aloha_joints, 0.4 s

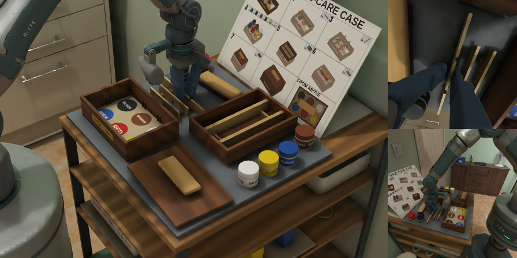R joints 39 46 95 0 39 -79, 485 -373 29, 0 0 -100, -63 77 0, 13. Torso joints 167. Base. Camera -856 -491 1035, 77 5 -64, 7 -100 0
[0.688, 0.802, 1.661, 0.001, 0.675, -1.376, 0.15, 0.167, 0.000, 0.000, 0.000]

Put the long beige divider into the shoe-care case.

[0.688, 0.805, 1.658, 0.001, 0.677, -1.376, 0.00, 0.167, 0.000, 0.000, 0.000]
